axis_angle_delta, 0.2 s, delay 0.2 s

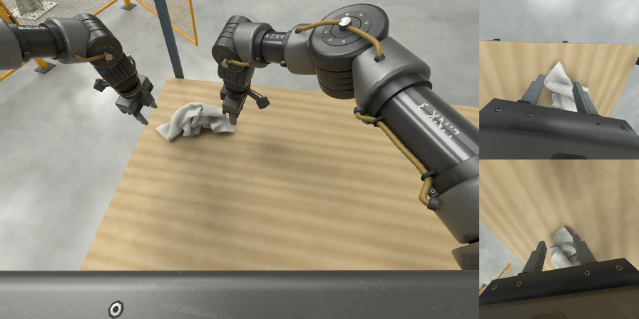R 645 9 110, 21 1 -98, -92 34 -19, 51. L 649 294 110, 20 -4 -98, 92 -33 20, 55. Base. Head 0 58. Camera 118 1 675, 53 0 -85, 0 -100 0

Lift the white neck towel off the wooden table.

right position: 0.8 1.0 -2.5; rotation: 0.98 0.07 -0.17 9.0; gripper: 6.5
left position: 0.7 -0.7 -2.5; rotation: -0.20 0.62 0.76 7.7; gripper: 6.1
base: 0.0 0.0 0.0
